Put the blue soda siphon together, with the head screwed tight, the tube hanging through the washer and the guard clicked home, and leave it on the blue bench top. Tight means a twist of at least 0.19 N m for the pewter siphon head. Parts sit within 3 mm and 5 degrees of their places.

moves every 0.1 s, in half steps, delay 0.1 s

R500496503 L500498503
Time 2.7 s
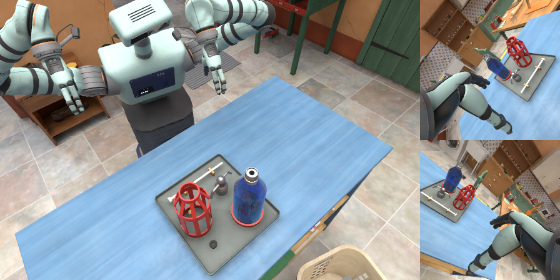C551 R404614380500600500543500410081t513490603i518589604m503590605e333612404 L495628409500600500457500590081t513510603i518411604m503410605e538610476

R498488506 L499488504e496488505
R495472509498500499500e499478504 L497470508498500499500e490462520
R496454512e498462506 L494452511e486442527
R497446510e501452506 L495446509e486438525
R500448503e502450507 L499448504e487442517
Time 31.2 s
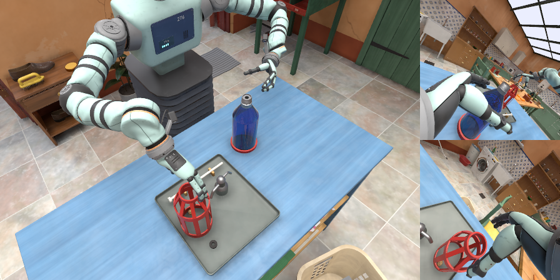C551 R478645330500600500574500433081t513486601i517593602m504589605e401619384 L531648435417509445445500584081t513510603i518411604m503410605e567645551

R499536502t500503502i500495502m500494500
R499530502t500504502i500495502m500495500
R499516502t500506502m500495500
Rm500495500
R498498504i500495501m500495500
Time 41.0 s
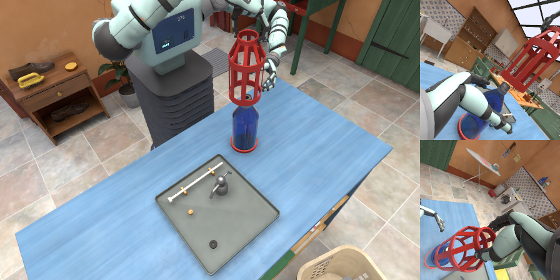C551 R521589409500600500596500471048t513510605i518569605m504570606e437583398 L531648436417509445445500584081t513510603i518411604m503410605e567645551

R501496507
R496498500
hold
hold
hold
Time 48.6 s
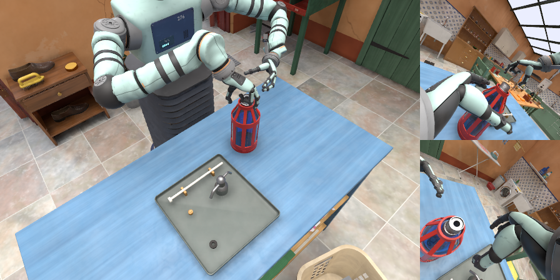C551 R515639388500600498591499459037t513505598i513573598m506536563e423615386 L531648436417509445445500584081t513510603i518411604m503410605e566645551

R466528406498522499500t500508494i500492495
R467528408499522497500t500505499m500500499
R467528406499522497500t500500499i500501499
R467532406496522498500t500503499i500498499
R467536408496522498500t500509497i501490496m500500499
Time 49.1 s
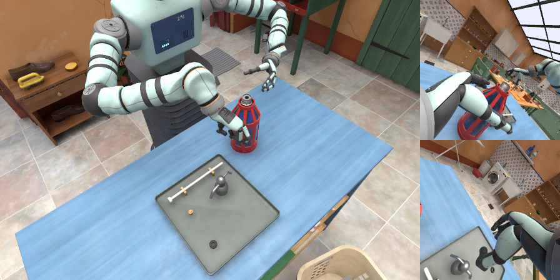C551 R506648361501600498580498440027t513512591i513567592m506536562e415620385 L531648436417509445445500584081t513510603i518411604m503410605e566645551

R467540411498520499500t500502499i500497499m500500501
R470544415498520499500t500503499i500496499m499500500
R472548415497518496500t500497500i499504501m500500501
R471550417497518496500t500498501
R473554418498518499500
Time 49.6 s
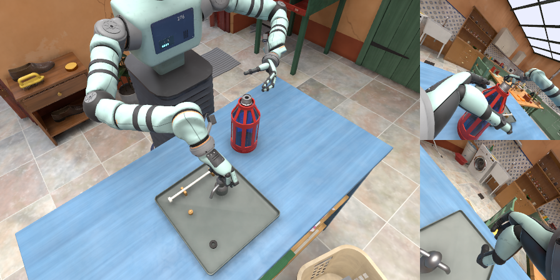C551 R499661336502600497568496427022t513516590i514563591m505536562e414626386 L531648436417509445445500584081t513510603i518411604m503410605e566645551

R474558421498516499500
R474558421496516498500
R474556424496514498500
R479546437496512498500
R485534456496510498500
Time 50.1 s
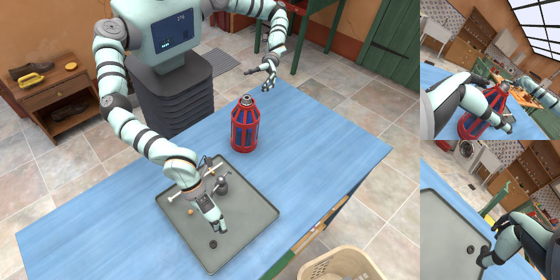C551 R492677314503600497557496418023t513515591i513564591m506536563e426631389 L531648435417509445445500584081t513510603i518411604m503410605e566645551

R493516478
R497502496497502501500
hold
hold
hold
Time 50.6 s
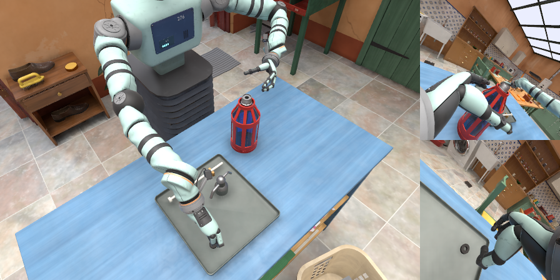C551 R491680311503600496555495417023t513515591i513564591m506536563e432630390 L531648436417509445445500584081t513510603i518411604m503410605e566645551

hold
hold
R499494506
R500494509
hold
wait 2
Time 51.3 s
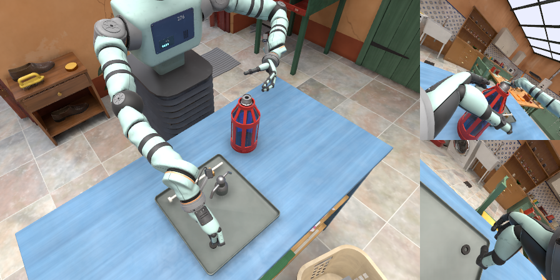C551 R492680312503600495555495417023t513515591i513564591m506536563e431630390 L531648436417509445445500584081t513510603i518411604m503410605e566645551

R497506505e501514498 L499506502e499516497
R497524505e497540494 L500522500502500501500e500534496
R498542504502500501500e495564493 L498538499e501552494
R499550502e496576491 L498548499e502560496
R497550501e492576489 L500548500e502558496
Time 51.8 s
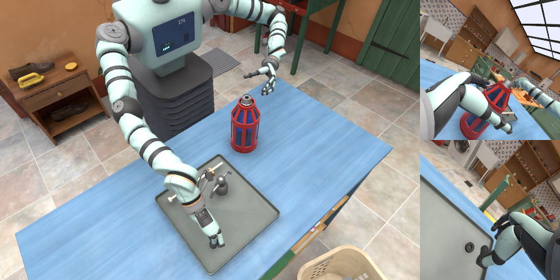C551 R491688312502600496555496416023t513515591i513564591m506536563e429643389 L531656435417509445445499584081t513510603i518411604m503410605e566655551

R497538501e489568490 L499536502e509542496
R498530504e490566488 L496532503e515528492
R497522505e492568489 L494526503e529496488
R496506503498500499500e496556491 L495512502498500499500e523500491
R496494503e502526496 L495496502e506512497
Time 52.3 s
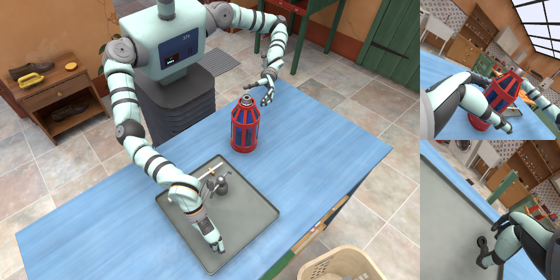C551 R491698312502600496555496416023t513515591i513564591m506536563e425662385 L532666435417509445445499584081t513510603i518411604m503410605e571660550

L494492503e499506497
Le500500496
hold
hold
R501512498t501505500i501495501
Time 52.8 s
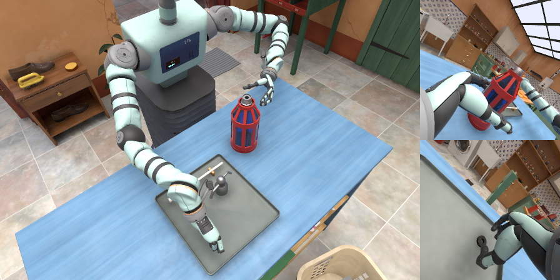C551 R491697312502600495555495417023t513515591i513564591m506536563e425663385 L531666436417509445445500584081t513510603i518411604m503410605e571661551

R499522497501500498500
R496524498i501495500
R496522498t500503500i500495500
Ri500495500
R499502502t500502500i500495500
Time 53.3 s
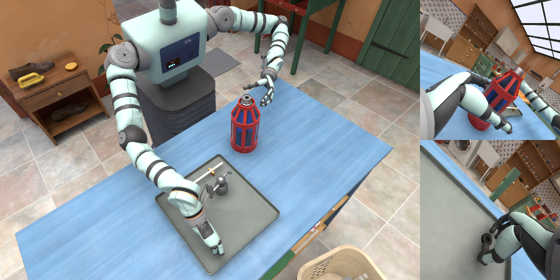C551 R491703311503600496555495416015t514520591i514558592m506536563e426664386 L531666436417509445445500584081t513510603i518411604m503410605e571661551

Rt501502500i501495500
R498498504i500499500
Rt500501499i500498498m500500499
Rt500502499i501496498m500500497
hold
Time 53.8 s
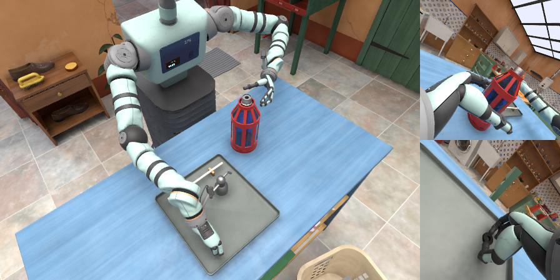C551 R491703311503600496555495417011t514521590i515554592m506536562e427664386 L531666436417509445445500584081t513510603i518411604m503410605e571661550

Rt500503499i501495499m500500497
Rt500503499m500500497
hold
R499496502m500500497 L497496501
R499484502e512486506 L496484503e503480495
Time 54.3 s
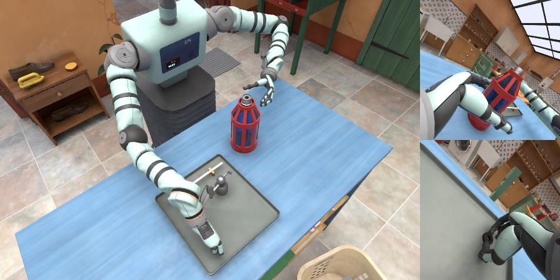C551 R491703311503600496555495416010t514523591i515553592m506536557e427664386 L531666436417509445445500584081t513510603i518411604m503410605e571661550

R498462504498500499500e518464514 L495466502498500499500e506438492
R495446504m500501498e522442518 L494450503e508410489
R495444506e527434518 L493444505e503418490
R495450504e529432517 L495450502e499436493
R499460502e532428517 L498458499e498442490
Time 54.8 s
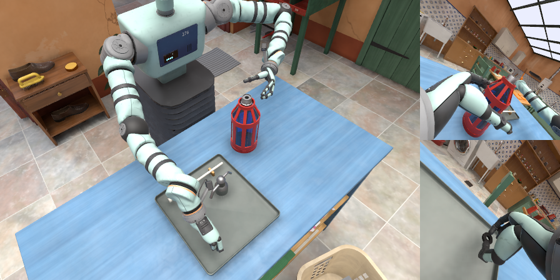C551 R491691311504600495555494417010t514523591i515553592m506537554e431650390 L531655436417509445445501584081t513510603i518411604m503410605e572641550

R502466501e534424518 L499464497e497446492
R497474501e540416519 L498472499e497452492
R495488506e545410517 L497488501e497466492
R497500510e529448509 Le499488493
Re510490503 L497498501502500501500
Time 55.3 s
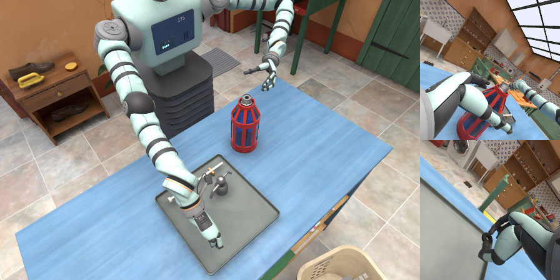C551 R491685311504600496555494417010t514523591i515553592m506537554e440630394 L531648436417509445445501584081t513510603i518411604m503410605e571630548

hold
hold
R501478519500496500500 L498498483t500499500i500501500m500502500
R507462535500490500500 L499498468t500495501i500505501m500505500
R506456544500488500500 L499498454t500496501i500506501m500505500
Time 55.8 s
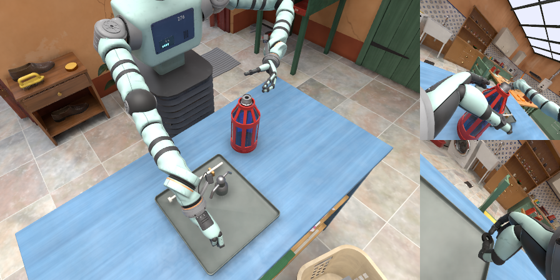C551 R492683313503600496557495418010t514523591i515553592m506537554e437641396 L532649433417509446445500584081t513509604i518412605m503411605e572632545

R512444558500484500500e483548511 L503502434t500492501i500507501m500505500
R518434570502480501500e489538512 L496504421i500506500m500505500
R521432576502476501500e503528515 L474502428t500495500m500505500
R524434580503476499500 L457502444t500496500i500504500m500505500
R525438585503478499500 L456502464t500496500i500505500m500505500
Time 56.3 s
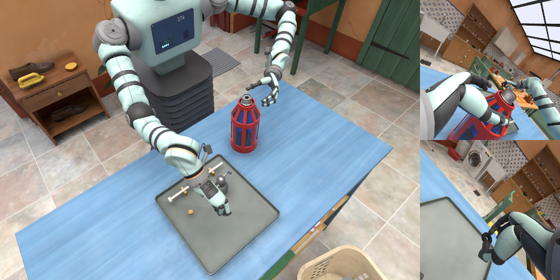C551 R497670328504600495569494428010t514523591i515553592m506537554e434651399 L530650416416509446446500584068t513501605i518421605m504419605e571639530

R525442587502478501500 L465502480t500496500i500505500m500505500
R526444588502478501500 L480498490t500496500i500504500m500505500
R528450589502478501500 Lt500496500i500505500m500501500
R528452589502478501500e527500517 Lt500496500i500499500m500499500
R528450589502480501500e517492507 Lt500496500i500499500m500499500
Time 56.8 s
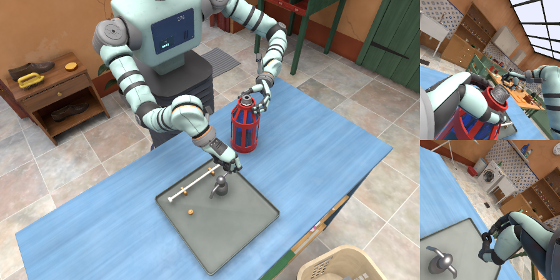C551 R505654354505600496583494445010t514523591i515553592m506537554e441656407 L523651409417509445445500584057t513495605i518428605m504424605e563655524

R528450589502480501500e515488501 Lt500496500
R527452591503478499500e513484498 Lt500499500i500501500m500501500
R527452591503478499500e512480495 Lt501483498i500512499m500507499
R528454589502478501500e512474490 Lt502468493i499523497m500513499
R528464593502476501500e517480498 Lt503459487i499528495m500516498
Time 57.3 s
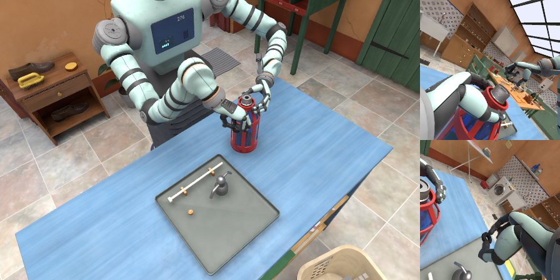C551 R513641378505600497592494462010t514523591i515553592m506537554e444652406 L523651410417509445445500584053t513491605i518428605m504424605e563655524

R529476596503476499500e511484497
R531492597503476499500e508490502 Lt504458486i500529494m500517498
R527506591502476501500e504496500 Lt504459486
R521510576502480501500e503498499 Lm500517497
R514510555504486500500
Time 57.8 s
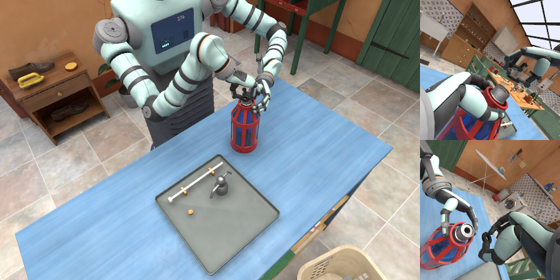C551 R520639401505600498598495481010t514523591i515553592m506537554e446650406 L523651410416509446445500584051t513490605i518429605m504425605e563654524

R506504528503492499500
hold
hold
hold
hold
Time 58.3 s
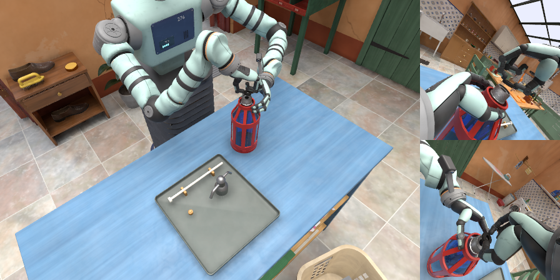C551 R522640409505600499599495488010t514523591i515553592m506537554e447651407 L523651410416509446446500584051t513490605i518429605m504425605e563654524

hold
hold
R496496498
hold
hold
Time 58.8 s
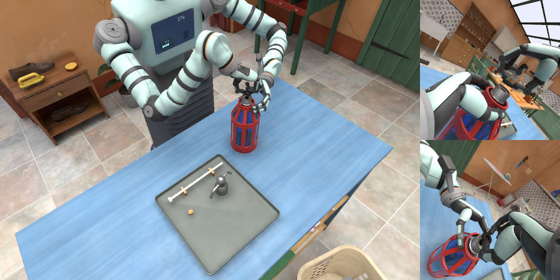C551 R522640408505600500599495488010t514523591i515553592m506537554e447651407 L523651410416509446446500584051t513490605i518429605m504425605e563655524

R494504499
R493512496
R495512497
R496510500
hold
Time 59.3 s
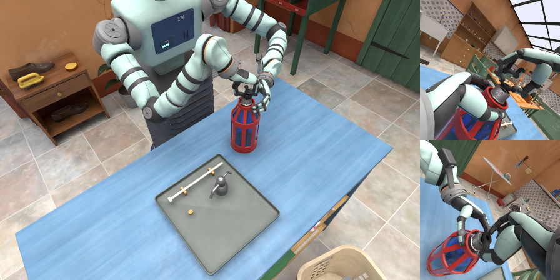C551 R522643407505600500599495488010t515523591i515553592m506537554e445653407 L523651410416509446446500584051t513490605i518429605m504425605e563654524

R496500500
hold
hold
Rt500501499i500496498
R497496501i500499500
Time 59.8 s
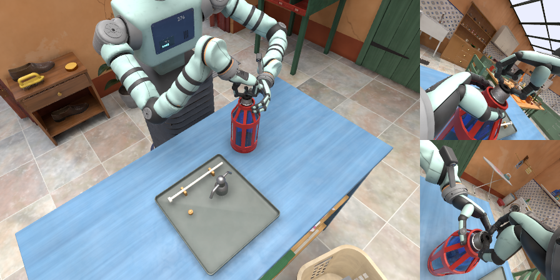C551 R521644408505600500599495488010t515523591i515553592m506537554e445653407 L523651410416509446446500584050t513490605i518429605m504425605e563655524

Rt500499500i500501500
R496494500 Lt505459485m499517497
Rt499497500i500502500
R496490500t499497500i500503500
R487476491500502500500t499496500i499506500m500500501
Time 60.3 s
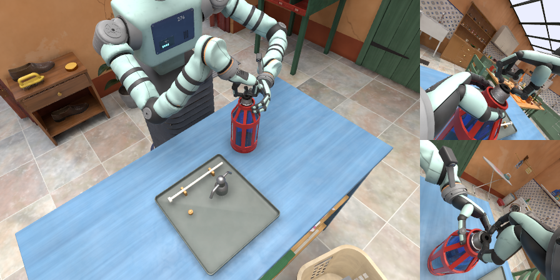C551 R521643407505600500599495488014t514521590i515556592m506537554e445653407 L523651410416509446446500584051t513490605i518429605m504425605e563655524

R473468479500506500500t500498500m500499504
R451494459502512501500i499503499m500500505e466506482
R433528443502518501500m500500505e445532489
R425542436501520503500m500500504e434542493
R425542436501520503500e435540495
